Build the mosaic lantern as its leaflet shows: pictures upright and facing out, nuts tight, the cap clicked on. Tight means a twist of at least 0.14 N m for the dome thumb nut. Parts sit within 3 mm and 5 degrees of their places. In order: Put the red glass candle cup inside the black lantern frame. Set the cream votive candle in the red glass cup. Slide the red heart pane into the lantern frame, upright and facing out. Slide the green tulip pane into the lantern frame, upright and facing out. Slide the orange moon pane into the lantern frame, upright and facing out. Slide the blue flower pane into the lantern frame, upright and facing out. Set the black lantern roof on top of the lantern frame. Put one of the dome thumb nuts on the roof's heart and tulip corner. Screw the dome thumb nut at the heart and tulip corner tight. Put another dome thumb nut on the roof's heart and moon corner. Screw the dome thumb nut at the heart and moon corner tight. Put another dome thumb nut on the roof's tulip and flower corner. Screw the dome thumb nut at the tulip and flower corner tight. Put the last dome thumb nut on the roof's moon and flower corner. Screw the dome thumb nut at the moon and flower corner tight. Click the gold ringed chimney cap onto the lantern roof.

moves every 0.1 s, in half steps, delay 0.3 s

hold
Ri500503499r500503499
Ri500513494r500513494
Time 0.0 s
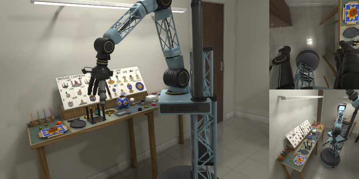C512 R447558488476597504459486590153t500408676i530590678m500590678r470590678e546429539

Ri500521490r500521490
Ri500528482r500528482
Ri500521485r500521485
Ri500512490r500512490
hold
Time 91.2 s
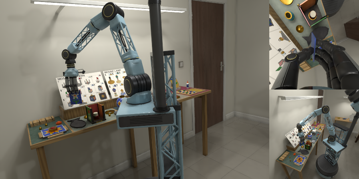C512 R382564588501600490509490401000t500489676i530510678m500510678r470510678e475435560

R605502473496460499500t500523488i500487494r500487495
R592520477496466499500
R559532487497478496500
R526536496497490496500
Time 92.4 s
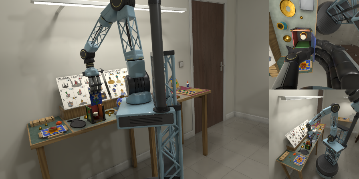C512 R421566578508599488556486418000t500489676i530510678m500510678r470510678e492427534

hold
hold
hold
R498506502
R496514503498500502500
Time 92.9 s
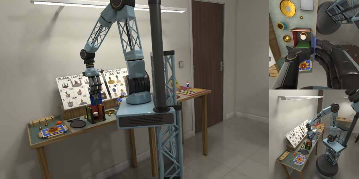C512 R421566578508599488556486418000t500489676i530510678m500510678r470510678e492427534

R498518502
R500518500498500500500
R500518500
R498516502e500502522
R500510500
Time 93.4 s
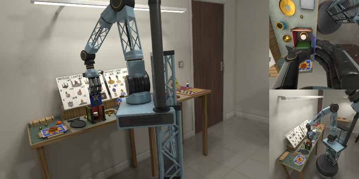C512 R421569579507599487556485418000t500489676i530510678m500510678r470510678e491428537

hold
hold
hold
R500516500
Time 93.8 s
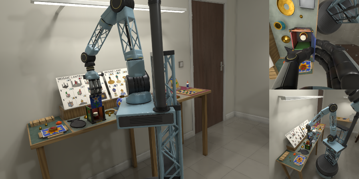C512 R421572579507599487556485418000t500489676i530510678m500510678r470510678e490428542

R500536500
R500552502
R500560502
R500562500
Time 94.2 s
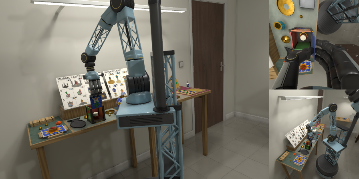C512 R421574579507599487556485418000t500489676i530510678m500510678r470510678e490428543

R500562500
R502558500
R502552500
R500536500
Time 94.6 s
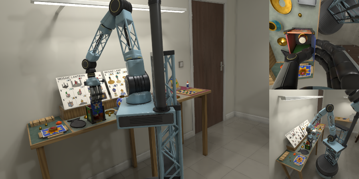C512 R421586579507599486556485418000t500489676i530510678m500510678r470510678e486432555

R500522500
R500510500
hold
hold
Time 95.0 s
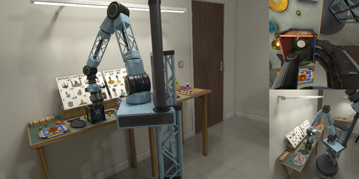C512 R421597579507599486556484418000t500489676i530510678m500510678r470510678e481436565

Rt500512495i500494497m500494497r500493497
Rt500501500i500499500m500499500r500499500
Rt500499500i500501500m500501500r500501500
hold
Rt500499499i500501499m500501499r500501499
hold
Rt500495500i500505500m500505500r500505500
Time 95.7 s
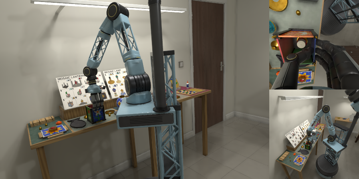C512 R421598579507599487556485418002t500487676i530511678m500512678r470512679e481436565

Rt500492500i500507500m500507500r500507500
Rt500493500i500506501m500506501r500506500
Rt500496500i500502501m500502501r500502500
Rt500499500
Ri500499500m500499500
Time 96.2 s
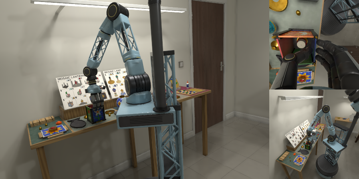C512 R421598579507599487556485418012t500482676i530517678m500517678r470517678e480436565

R500492500
R500480500
R500466500
R500454498
R500452500
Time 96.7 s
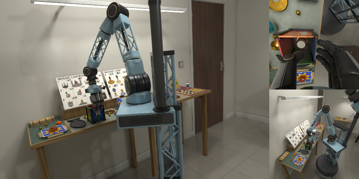C512 R421598579507599487556485418015t500480676i530517678m500518678r470518678e481436565

R500460500
R500476500
hold
hold
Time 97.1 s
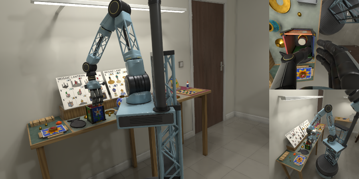C512 R421589579507599487556485418015t500480676i530517678m500517678r470518678e485432557

hold
Rt500497501i500506502m500504501r500505502
Rt500481506i500530506m500521505r500530506
Rt500453507i500559503m500547506r500559503
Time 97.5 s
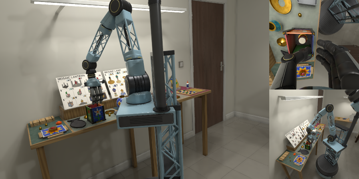C512 R421586579507599487556485418015t500480676i530517678m500517678r470518678e486431554

Rt500439502i500584488m500558501r500584488
Rt500445496i500571481m500554495r500571481
Rt500466493i500552476m500534493
Rt500480493r500527483
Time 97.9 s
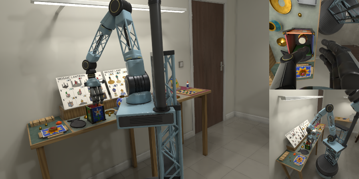C512 R421586579507599487556485418048t500465681i530543684m500536683r470543685e486432554

Rt500488496i500515489r500515488
Rt500493497r500511491
R503490504500504500500t500501499m500497500
R508476511502514498500t500508500m500493500
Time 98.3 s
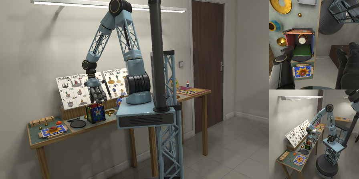C512 R421586579507599487556485418152t500413678i530618663m500589679r470614666e486432554

R520470521505532495500t500510500m500490500
R532474533507552493500t500510499m500490499
R539482544509570492500t500510499m500490499
R547492553511580492500t500508500m500490500
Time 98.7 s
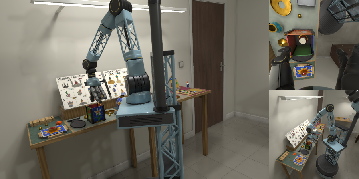C512 R421584580507599487552485416153t500411676i530625657m500587679r470622660e487431552

R551498555513584490500t500507500m500489500
R551504555513584490500t500506500m500489500
R549506555513584492500t500507500m500488500
R549508555513586494500t500507500m500488500
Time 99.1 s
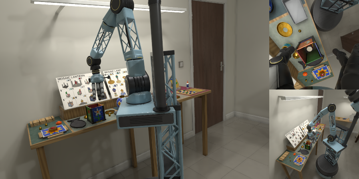C512 R430580589507599490505490401128t500423676i530625657m500574678r470622659e490429545

R551510555513586494500t500508499m500488500
R551512555514584496500t500508500m500488500
R550512557514584496500t500509500m500488500
R549512555514584498500t500509500m500488500e507504519
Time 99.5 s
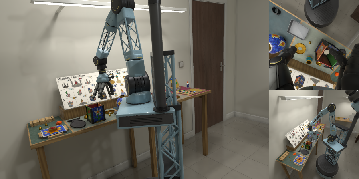C512 R440581601508600494443499418108t500430676i530625657m500560678r470622659e491429546

R549512555516586497500t500509500m500488500
R551512555516586497500t500510500m500488500
R549512555514584500500t500510500m500495500
R549512555514584502500t500509500m500495500
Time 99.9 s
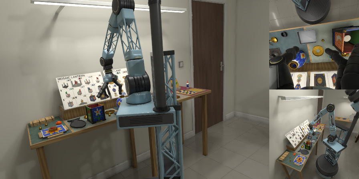C512 R451584613508600498405507469085t500438676i530625657m500546678r470622659e492430549

R549510555515584504500t500510500
R549510555515584504500t500511500
R549512555515586504500t500512500
R549514555515586504500t500502499m500495499r500502498
